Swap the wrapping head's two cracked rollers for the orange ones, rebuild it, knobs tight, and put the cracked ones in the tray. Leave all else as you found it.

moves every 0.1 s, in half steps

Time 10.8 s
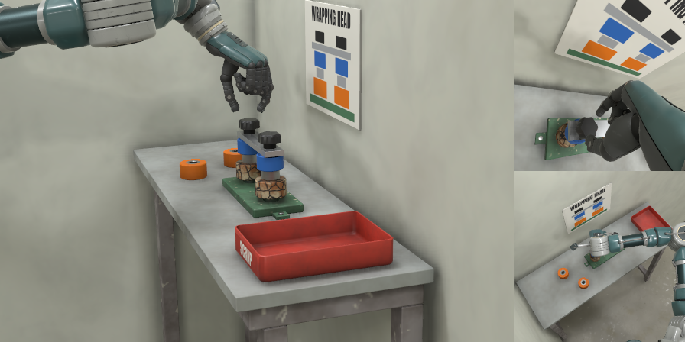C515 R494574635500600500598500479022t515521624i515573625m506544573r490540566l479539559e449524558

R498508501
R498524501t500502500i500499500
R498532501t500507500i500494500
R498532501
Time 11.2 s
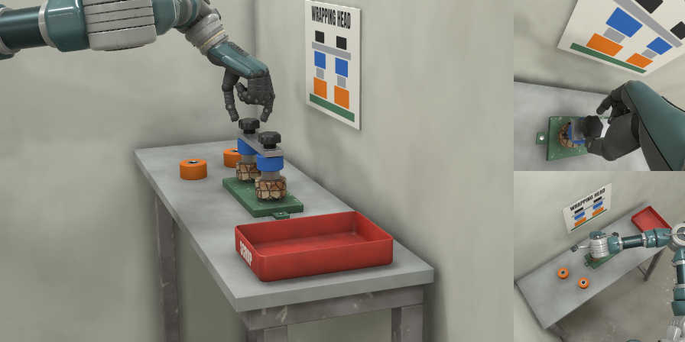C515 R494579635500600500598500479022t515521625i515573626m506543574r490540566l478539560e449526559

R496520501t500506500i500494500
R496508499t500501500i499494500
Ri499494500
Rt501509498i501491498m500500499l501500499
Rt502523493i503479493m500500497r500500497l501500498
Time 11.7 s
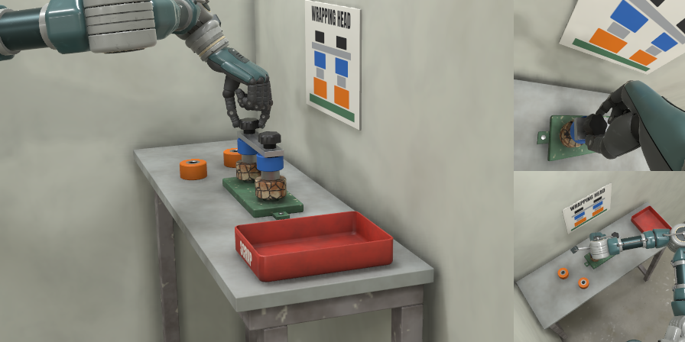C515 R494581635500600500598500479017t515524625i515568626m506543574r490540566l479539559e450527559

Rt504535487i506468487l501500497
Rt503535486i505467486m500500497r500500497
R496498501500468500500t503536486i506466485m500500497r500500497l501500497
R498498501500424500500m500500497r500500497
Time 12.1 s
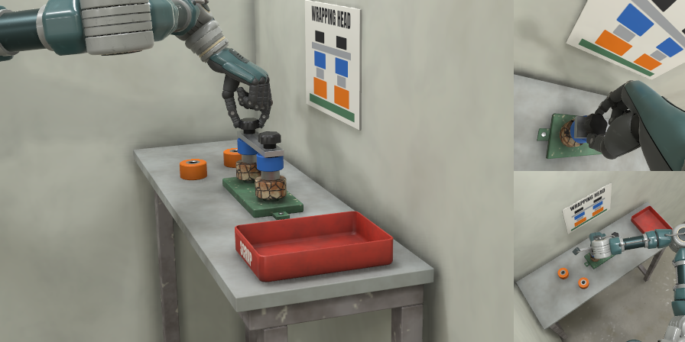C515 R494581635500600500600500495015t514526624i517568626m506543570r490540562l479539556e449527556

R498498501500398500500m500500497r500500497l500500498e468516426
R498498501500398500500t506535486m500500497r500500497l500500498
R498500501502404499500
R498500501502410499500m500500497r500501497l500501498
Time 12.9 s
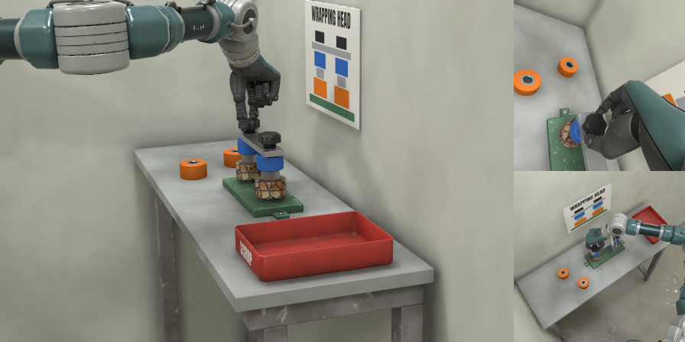C515 R494581635500600500528500596017t516523625i517569626m506543566r490540558l478540553e442532543

R496498501502448499500t498499500i502502500r500500501
Rt498499499i501502500
Rt498498499i501504500
Rt499492499i499508500m500500504r500500502l500500503
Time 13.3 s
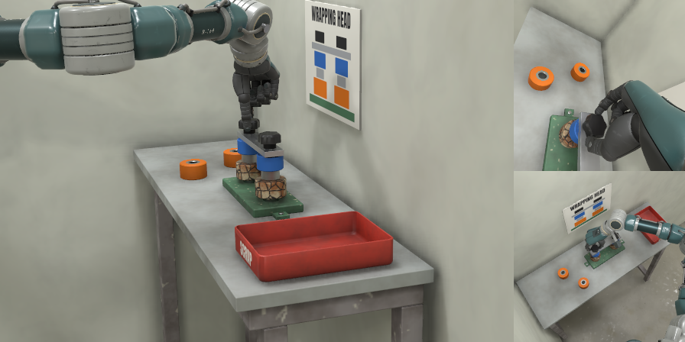C515 R494581635500600501513499599022t514521624i518572625m506543567r491540559l478539553e444532545

Rt500492500i498506500m500500505
Rt501496500m500500506r499501504
R497500499r500500504l501500502
Rt501502500i499500500r500501503
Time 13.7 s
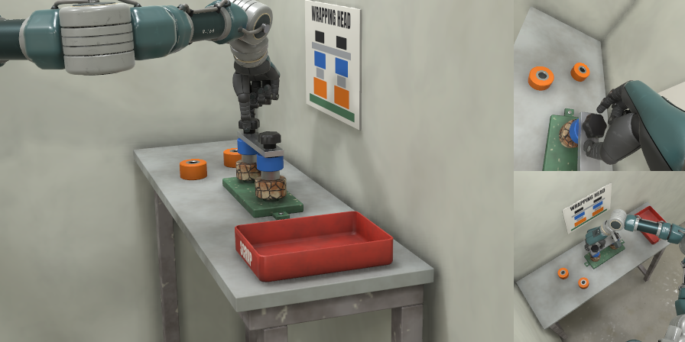C515 R494581635500600501513499599030t515515624i516577625m506543573r490540563l479539557e444532545

Rm500500501r500500502l500500502
Rr500500502l500500502
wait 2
R509496482
R513496470
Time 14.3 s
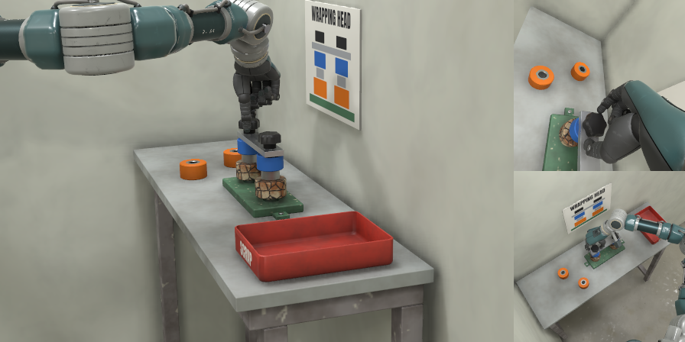C515 R495581634500600500513499599029t515516624i515577625m506543574r490540566l479539559e443532545

R489496480500504500500
R461498496500508500500
R449498485498510501500
R455498464498510501500i501493499
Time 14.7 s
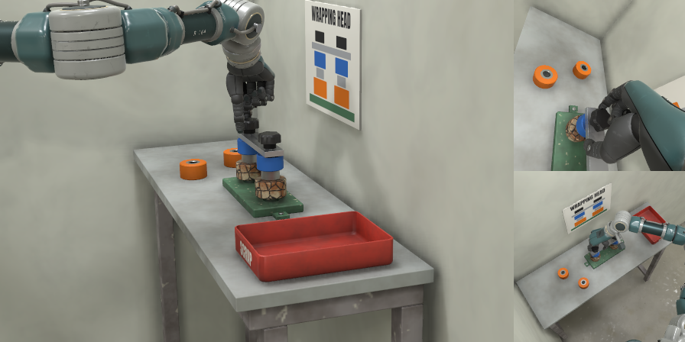C515 R490581631500600500518500598032t515516624i514584626m506543574r490540566l479539559e440533540

R485498448500512500500i501491499
R518500446500512500500i500488499
R548500472500512500500i499491499
R556502509500514500500i498497500
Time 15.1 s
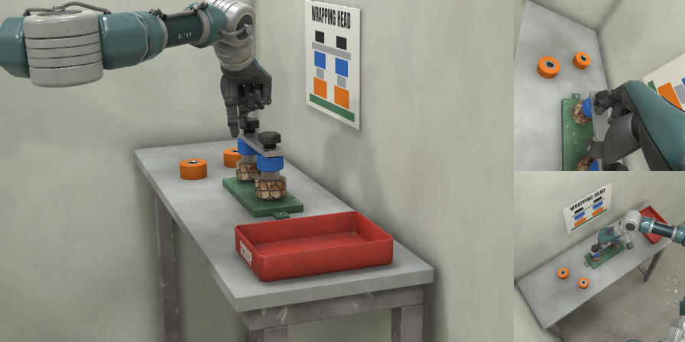C515 R492581621500600501526499597026t515516624i516573625m506543574r490540566l479539559e436534534

R531500544497512499500i499502501
R500496557497512499500i499506501
R467496549500510500500i499509501
R445496531500510500500i500507500
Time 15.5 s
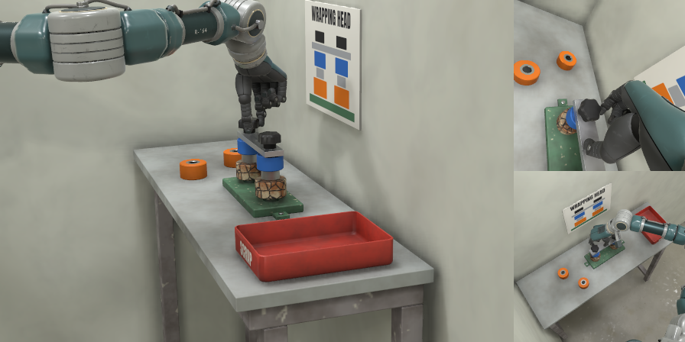C515 R495581630500600500534500594029t515517624i513578625m506543574r490540566l479539559e441533540

R437496500500510500500i502501500
R449498473500510500500
R477498451500510500500i502494500
R507500445500512500500i500491500
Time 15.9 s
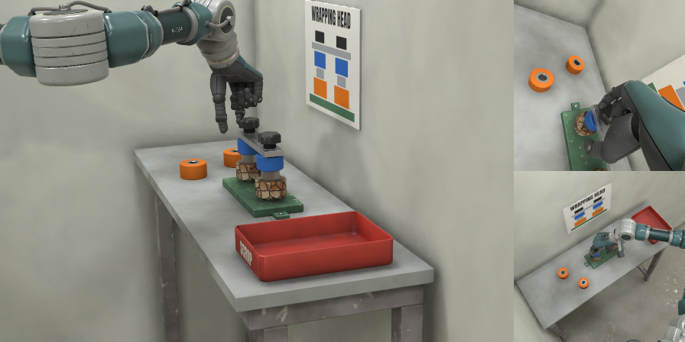C515 R485580628500600500540500592033t515516624i518586626m506543574r490540566l479539559e436534534

R541500464499512498500i499489500
R561500493499514498500i496493499
R545502534500514500500i497501500e529488537
R512500557498512501500i497504500e527484537
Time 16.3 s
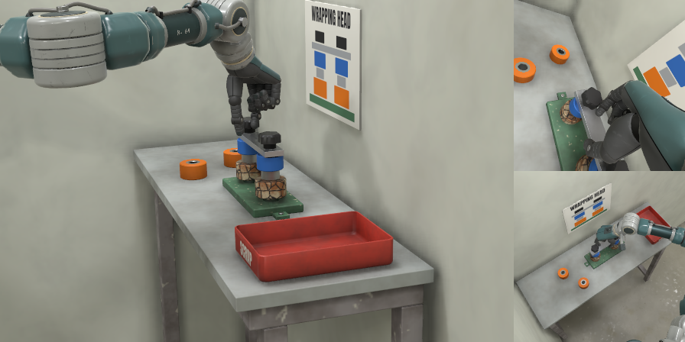C515 R495580624500600501548499587025t515516624i516570624m506543574r490540566l479539559e437533535

R476498556497510499500i498507501
R452496539499510498500i499506501
R437498508500510500500i501501500
R444498478500512500500
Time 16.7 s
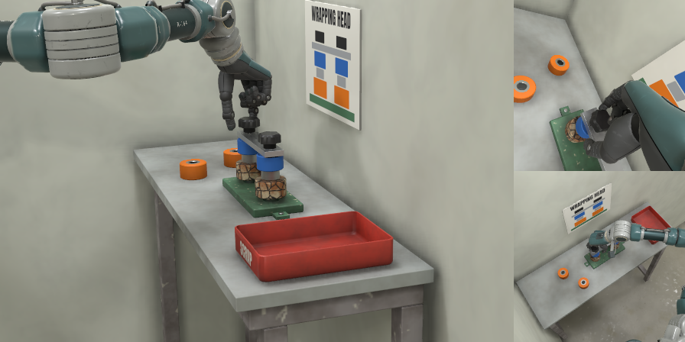C515 R489580633501600500555500584032t515517624i513584626m506543574r490540566l479539559e439532538

R468500454500512500500i502493500
R498500444500512500500i501489500
R534500455500512500500i499488499
R559500481500514500500i497494499
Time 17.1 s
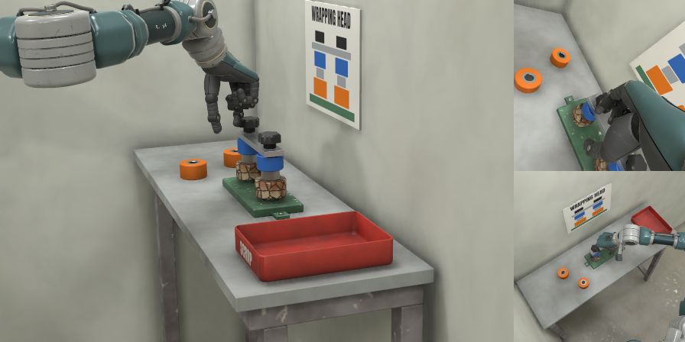C515 R487580624501600501561499579026t515516624i517571625m506543574r490540566l479539559e433534531

R548502524498514501500i497502500
R522500554498512501500i497505501
R487498557499512498500i498504500
R460496545499510498500i500505500
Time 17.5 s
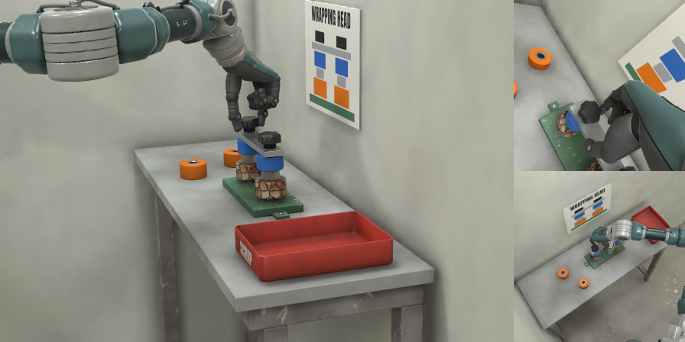C515 R494580630500600500568500573028t515517624i513577625m506543574r490540566l479539559e439532538

R440496517500510500500i501501500
R439496488500510500500i502496500
R461498458500510500500i502493500
R490500442500512500500i501490500
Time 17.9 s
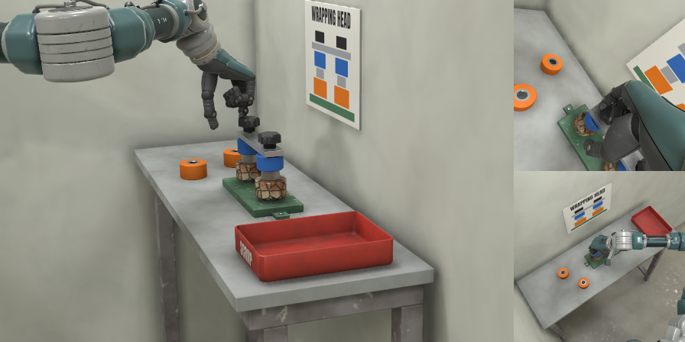C515 R483580631500600500572500569031t515516624i517583626m506543574r490540566l479539559e437533535

R526500451500514500500i499491499
R553500476500514500500i497497500
R552502517498512501500i497503500e526488534
R530502547498512501500i498506501e533482544
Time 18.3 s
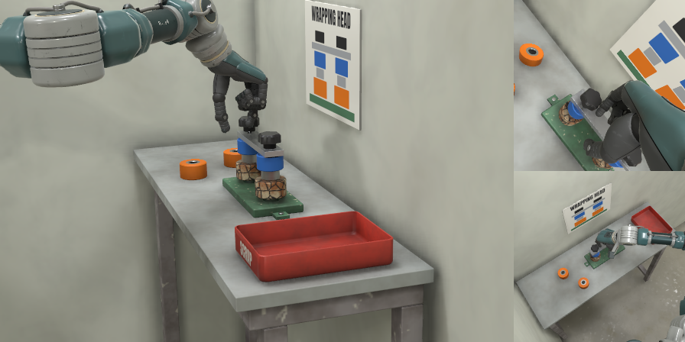C515 R491580625500600500579500562025t515516624i515570625m506543574r490540566l479539559e436533535

R498500558499510498500i499507501
R468498550500510500500i500507501
R445496526500510500500
R441496498500510500500
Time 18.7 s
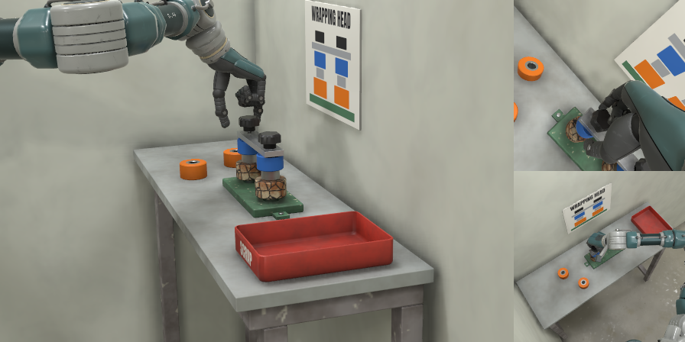C515 R488580635500600500583500555032t515517624i513584626m506543574r490540566l479539559e441531542

R455498466500510500500i502493499
R474498447500512500500i501490499
R491500454i499492499
Ri498499500
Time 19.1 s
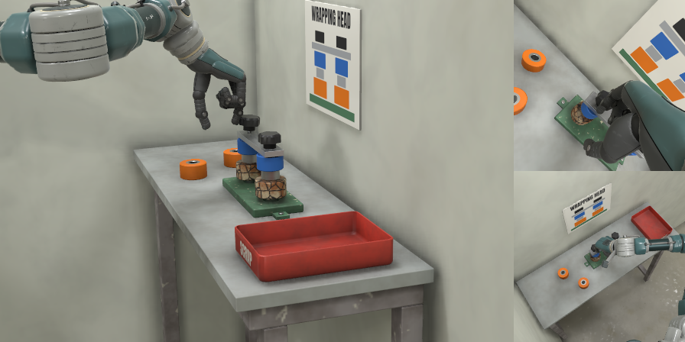C515 R482579627501600500587499550028t515516624i516575625m506543574r490540566l479539559e436533535

Ri499501500
Ri500502500
hold
Ri500503501
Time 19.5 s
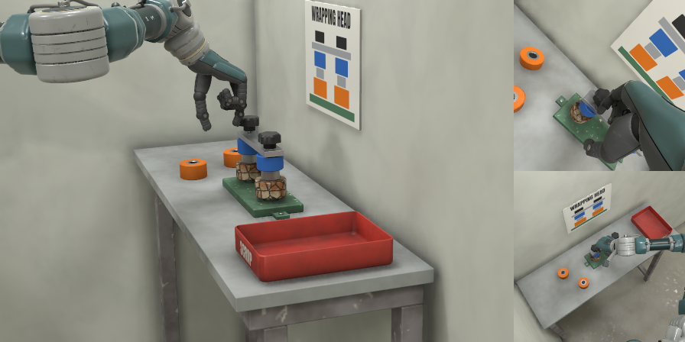C515 R482580627500600500587500549027t515517624i515575625m506543574r490540566l479539559e437533535

Ri500503501
Ri500503500
Ri500503500
hold
Ri500504500
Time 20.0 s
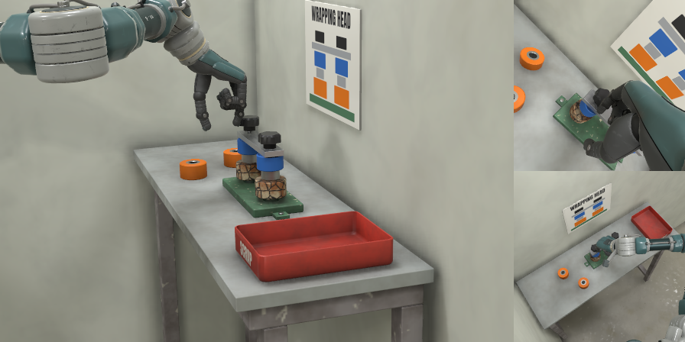C515 R482579627500600500587500549028t515517624i515576625m506543574r490540566l479539559e436533535

Ri499504500
R512500498500502500500
R537500490500506500500
R551500500500510500500i500507501
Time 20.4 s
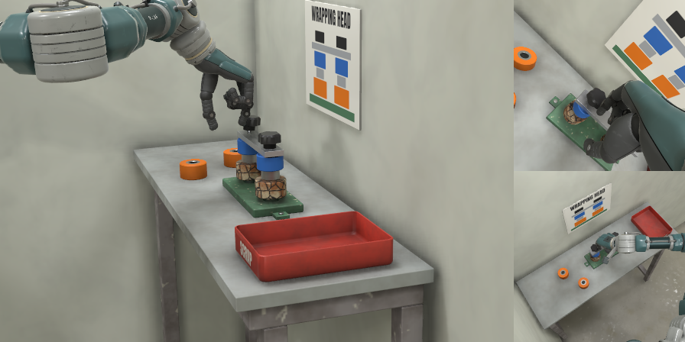C515 R487579625500600500588499547027t515517624i515575625m506543574r490540566l479539559e437533535

R545502527500512500500i500509501
R521500550498512501500i500505500
R491498556497510499500e530486547
R489498537499508498500i501499500e519490534
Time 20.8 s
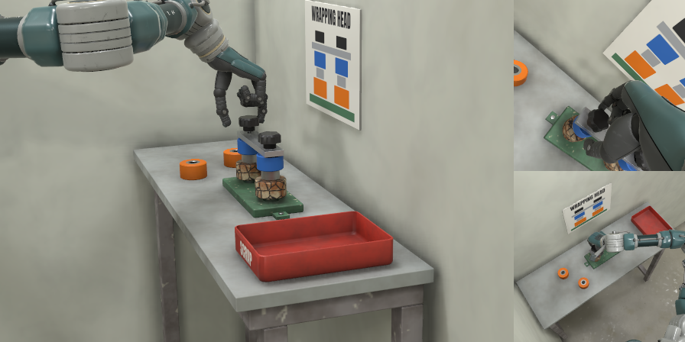C515 R490580635500600499592500540031t515517624i514582625m506543574r490540566l479539559e443531544

R511500509i501496500e506492511
R527502491
Ri500497500
Ri500498500
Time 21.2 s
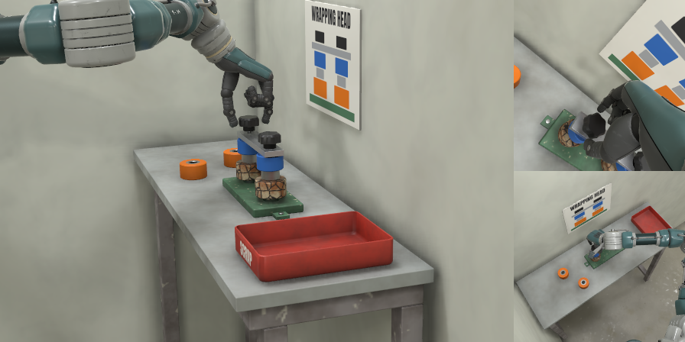C515 R494580634500600500592500539029t515516624i515578626m506543574r490540566l479539559e444529546

hold
hold
R498500501500472500500t500504500i500495500
R497500499500448500500
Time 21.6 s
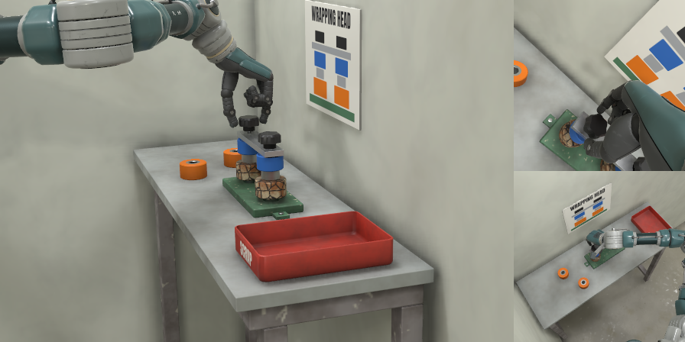C515 R494580635500600499586500551026t515518624i515575626m506543574r490540566l479539559e443530545

R499498496502462499500t500504500i500495500
R498496501502486499500t500503500i500495500
R497498503t500503500i500495500
Rt500503500i500495500
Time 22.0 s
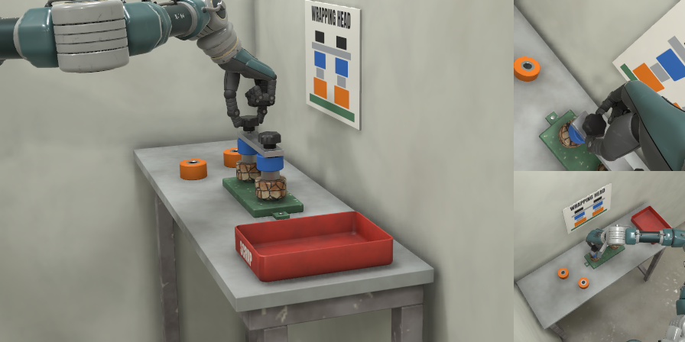C515 R494580635500600500580500560019t515522624i515570626m506543574r490540566l479539559e442531543

Rt500503500i500494500
Rt499500500i500498499
Rt500508499i501491498m500500499r500500499l500500499
Rt501516496i502484495m500500497r500500497l501500497
Rt502521494i503479493
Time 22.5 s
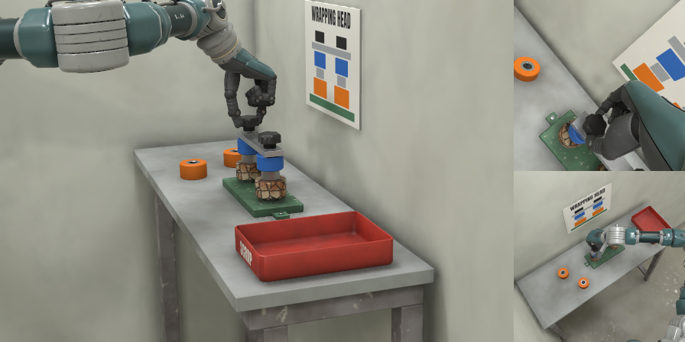C515 R494580635500600500580500560017t515523624i516567625m506543573r490540565l479539558e442531543

R496500499m500500497r500500497
Rt502521494i503479493m500500497r500500497l501500498
Rt502520495m500500497l500500498
Rm500500497r500500497l500500498
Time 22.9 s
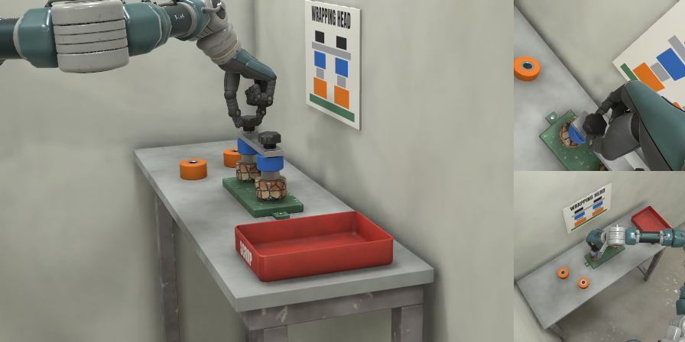C515 R494580635500600500580499560016t515524624i516567625m506543569r491540561l479539555e442531543

Rm500500497r500500497l500500498
R496498499500482500500
R496498499500448500500m500500497r499501498l500501498
R497498499500426500500
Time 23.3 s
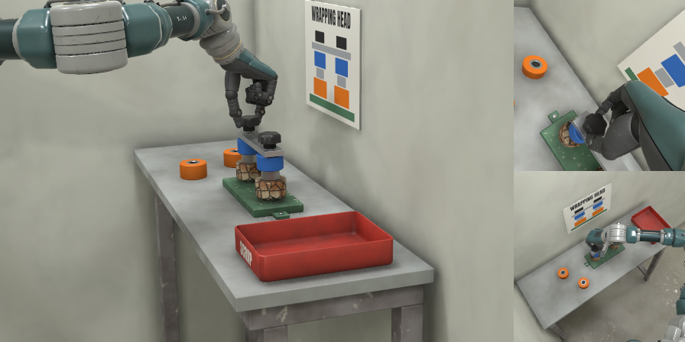C515 R494580635500600500569500573016t515525624i516567625m506543565r490540558l479540553e441531542

R497496499500418500500
R497496499500416500500m500501499r500501499l500501499
R497496499503424501500
R497496499503454501500
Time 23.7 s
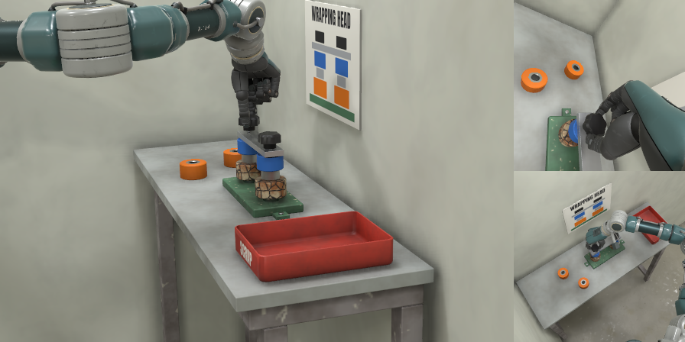C515 R494580635500600500518500598016t515525624i516568625m506544563r490541557l478541552e443533544

R496496499500482500500m500501499r500501499l500501499
hold
R497498499500500500500
R497494499500504500500
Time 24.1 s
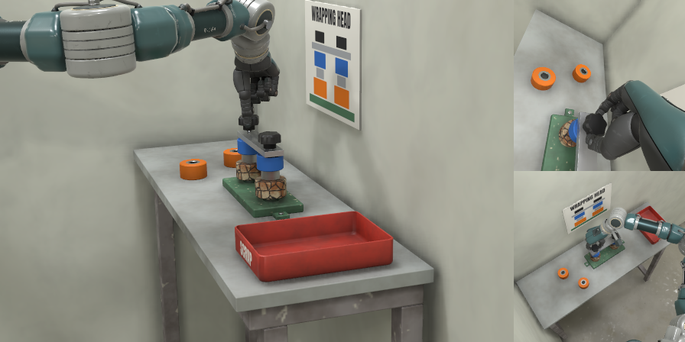C515 R494580634500600500510500600017t515525624i516567625m506545563r490542556l478542551e444533545

R490476495500510500500
R480464490500518500500
R462478481500528500500
R449504473499532498500
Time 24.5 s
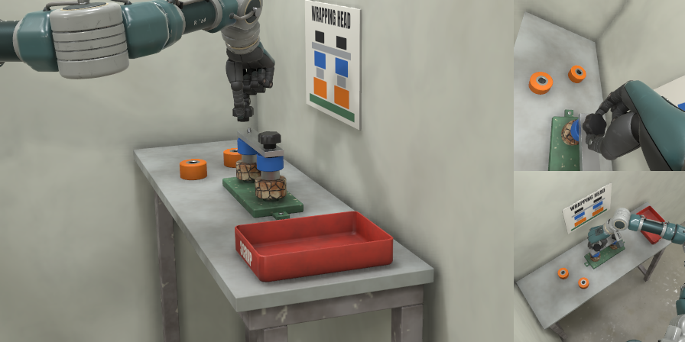C515 R490575632500600500523500597017t515524624i516567625m506545563r490542556l478542551e441532540

R444528470499534498500
R446544471500536500500
R450554474499536503500
R455558477498536501500
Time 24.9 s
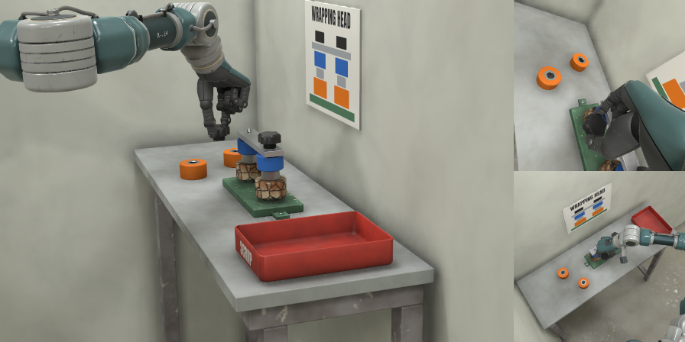C515 R479584626500600500547500588017t515524624i516567625m506545563r490542556l478542551e432535530

R462562481500536500500
R465566484500536500500
R470568487500536500500
R478568490500534500500
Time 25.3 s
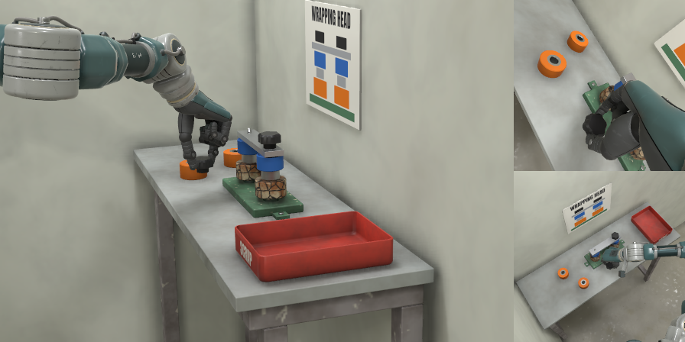C515 R472598622500600500568500573017t515524624i516567625m506545563r490542556l478542551e429537527

R487560494500528500500
R492548496499522498500t502514497i502485496r500501500
R496530499t500504499i500495499r500501500
R496512501500504500500t500499500i500501500r500499500
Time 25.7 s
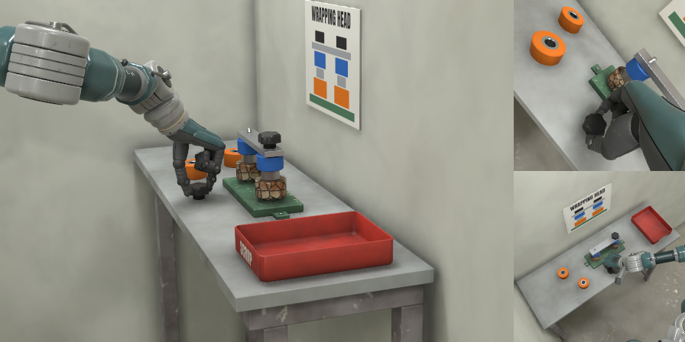C515 R471608621500600500579500561018t516524624i516568625m506545563r490543556l478542551e430538528

R498502501t500499500i500501500r500499500
Rt500499500i500502500
Rt500498500i500502500
Rt500494500i500507500m500499502r500500502l500499501
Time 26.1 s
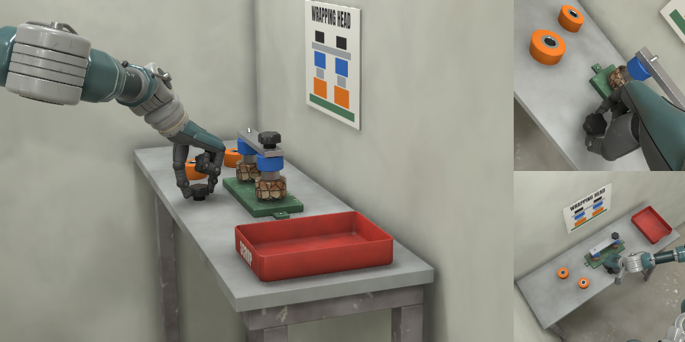C515 R471609621500600500579500561021t515522624i516570625m506545563r490542556l478542551e431539528

Rt500494500i500507500m500499506r500500504l500499503
Rt500496500m500498507r500499503l501498506
R498496501m500499507r500499506l500499504
Rm500500506r500500504
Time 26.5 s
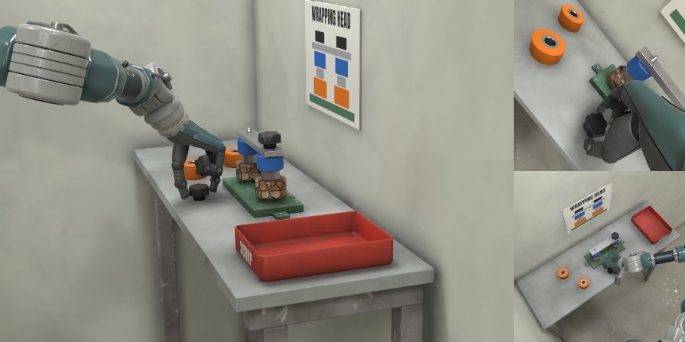C515 R471609621500600500579500561028t515517624i516577625m506543570r490541561l478540556e431539528

Ri499500500r500500504l500500502
hold
Rm500500501r500500502
Rr500500502l501500502
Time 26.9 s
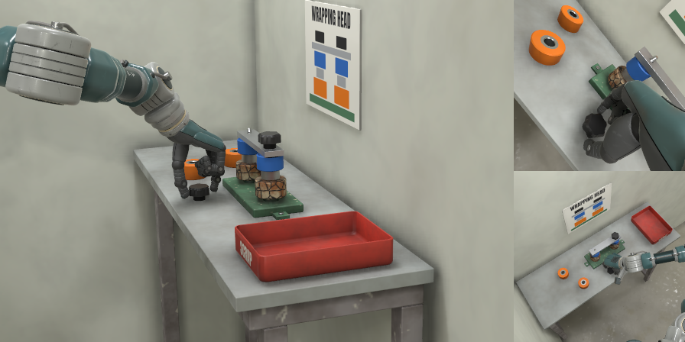C515 R471609621500600500579500561029t515516624i515577625m506543574r490541565l478540558e431539528

R498480501500502500500
R498452501500506500500r500499501
R502430499500516500500l500499501
R507422496500528500500
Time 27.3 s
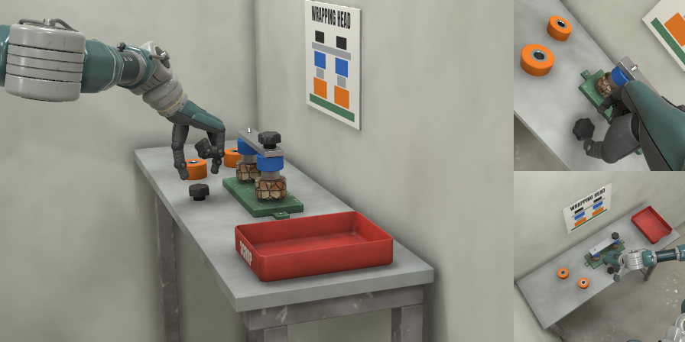C515 R471598621500600500584500554029t515516624i515577625m506543574r490540566l479539559e430538527

R518420492500536500500
R527422487499538498500
R538428481499538498500
R547436476500538500500e511486513
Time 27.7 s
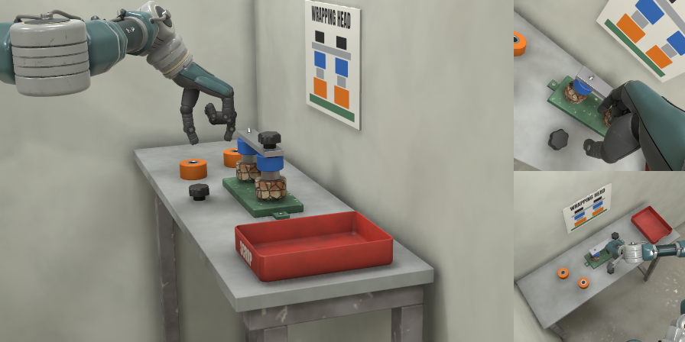C515 R479582617501600501596499529029t515516624i515577625m506543574r490540566l479539560e431536529

R555444474500538500500
R560454470498538501500
R565464468498538501500
R569474467499538498500
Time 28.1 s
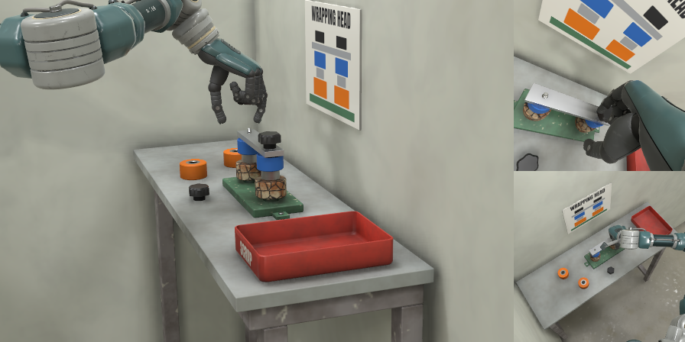C515 R492573611499600500600501501029t515516624i515577625m506543574r490540566l479539560e435534533

R565492468499536498500
R557514469499534498500i500499500
R539534479497526499500t500505500i500495500
R516546491499514498500
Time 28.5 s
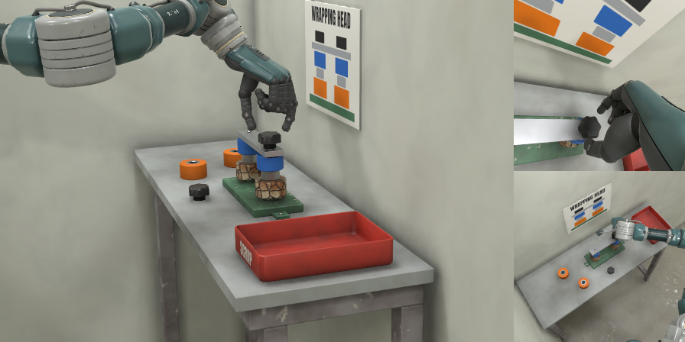C515 R504578605500600500598500479026t515518624i515575625m506543574r490540566l479539560e438534537

R500536500i500495500
R496516499t500504500i500494500
Ri500494500
Rt500504500i500494500
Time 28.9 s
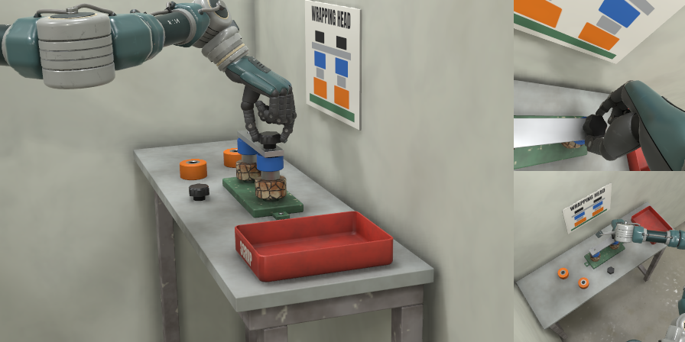C515 R503581605501600500598500478019t515522624i515569626m506543574r490540566l479539560e438535537

Rt499498500i500494500
Rt500508499i501491498r500500499
Rt501521494i503479493m500500497r500500497l501501498
R496500501498472501500t503534488i505469486
R496500499499426503500t504535487i506468485m500500497r500500497l501500497
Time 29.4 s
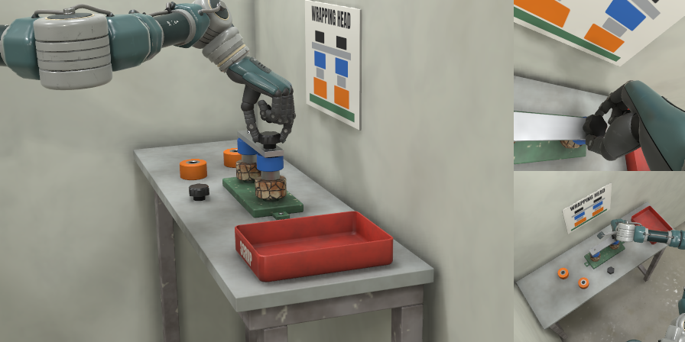C515 R504581605500600499600500493016t514524624i518566625m506543571r490540564l479540558e437535536

R496498499501402502500t504536487i505467485m500500497r500500497l500500497
R496498499502402499500m500500497
R497498499502408499500m500500497r500500497l500500498
R497498499502412499500m500500497r500500497l500501498
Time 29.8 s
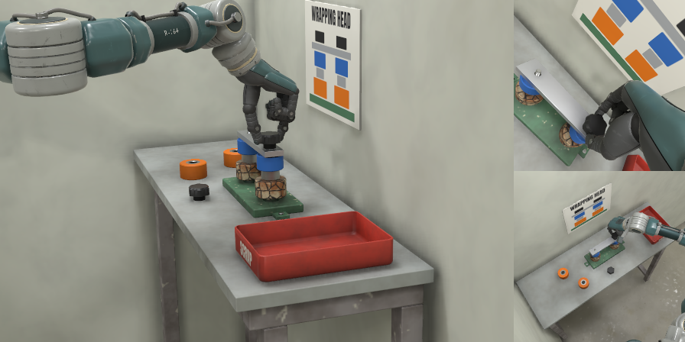C515 R503581605500600499580500559016t516524624i516566625m506543568r491540560l479540555e430535528

R497498499503412501500
R497500499503412501500t502519495i502482494m500500499r500500499l500500499
R497500499500412500500t499500500i500499500m500500502r500500502l500499501
R497498499500416500500t499499500i500501500m500500502r500500502
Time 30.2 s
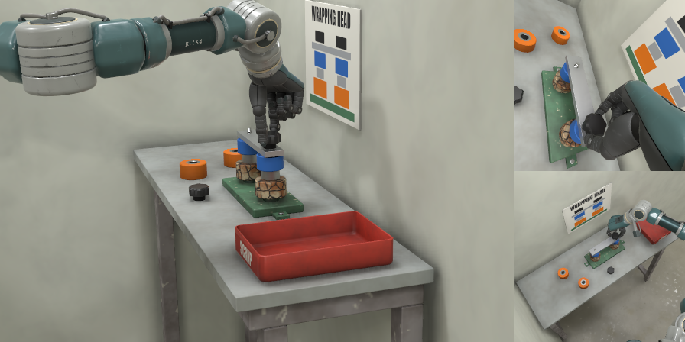C515 R503581605501600500529500596017t517523624i516568626m506543567r491540560l479540554e433536531

R497498499503444501500t498498500i500501500
Rt499498500
R496498499500496500500t499497500i500501500
Rt499493500i500507500m500500502r500500502l500500502
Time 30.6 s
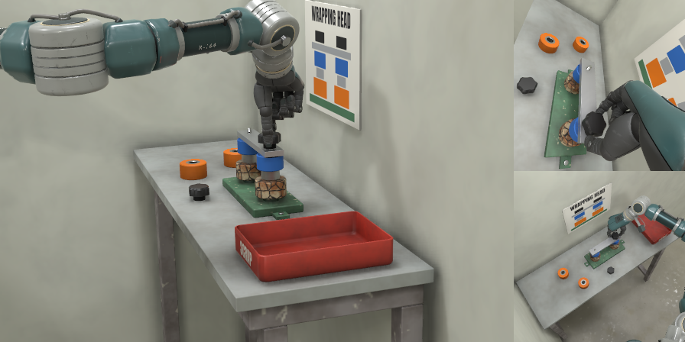C515 R504581605500600501513499599022t516520624i516571626m506543568r491540561l478539555e436536534

Ri500509499m500500504r500500503
Rt500497500m500500505r499501503
R505496490i499502500r499501503l500500502
R513494475r500500502
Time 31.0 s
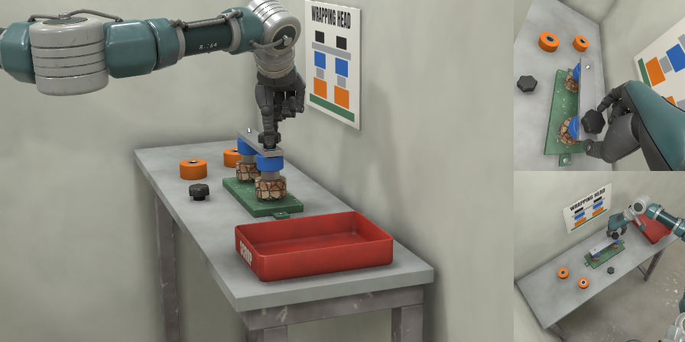C515 R505581603500600501513499599030t515516624i515579625m506543573r490540565l478539557e436536534

R494496481500504500500m500500501r500500502
R463498497500508500500i500499500l501500502
R448498490498510501500i501496500
R453496467498512501500i501495499
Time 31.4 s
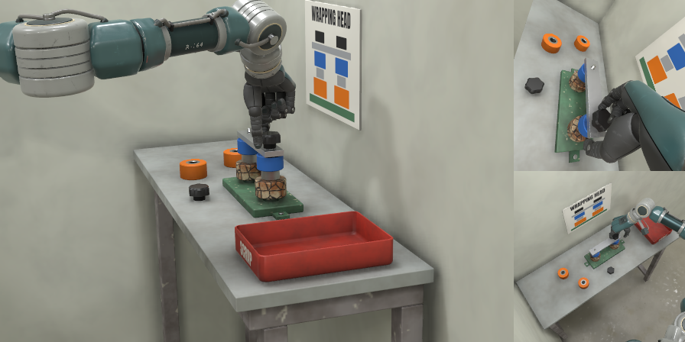C515 R499581601500600500518500598032t515516624i515583626m506543574r490540566l479539560e432536530

R479498450500512500500i501492499
R511498444500512500500i500490499
R542498467499512498500i499491499
R558500502499512498500i497497500
